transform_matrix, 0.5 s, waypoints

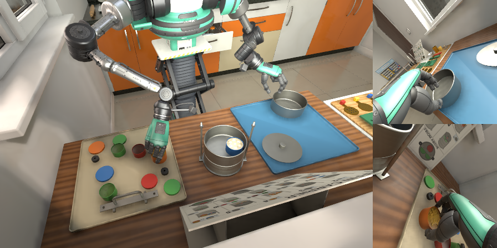R 525 -294 35, -9 -28 -96, 93 -36 2, 36, tips 15 11 125, 15 81 126, 6 43 74, -10 40 66, -21 39 59. L 428 279 90, 24 24 -94, -67 -66 -34, 29, tips 15 -25 125, 23 -69 126, 7 -69 125, -10 -40 66, -22 -39 59. Base. Camera 987 -325 624, -68 22 -70, 35 94 -5
right matrix: 0.350 0.932 -0.088 0.525 0.889 -0.361 -0.282 -0.294 -0.295 0.021 -0.955 0.035; gripper: 0.036; thumb: 0.015 0.011 0.125; index: 0.015 0.081 0.126; middle: 0.006 0.043 0.074; ring: -0.010 0.040 0.066; little: -0.021 0.039 0.059
left matrix: 0.702 -0.669 0.244 0.428 -0.712 -0.661 0.236 0.279 0.003 -0.340 -0.941 0.090; gripper: 0.029; thumb: 0.015 -0.025 0.125; index: 0.023 -0.069 0.126; middle: 0.007 -0.069 0.125; ring: -0.010 -0.040 0.066; little: -0.022 -0.039 0.059
base: 0.000 0.000 0.000

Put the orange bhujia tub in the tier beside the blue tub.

right matrix: 0.350 0.932 -0.088 0.526 0.889 -0.361 -0.282 -0.294 -0.295 0.021 -0.955 0.046; gripper: 0.021; thumb: 0.015 0.016 0.124; index: 0.015 0.076 0.125; middle: 0.006 0.043 0.069; ring: -0.010 0.041 0.061; little: -0.021 0.039 0.056
left middle: 0.006 -0.069 0.125; little: -0.021 -0.039 0.059
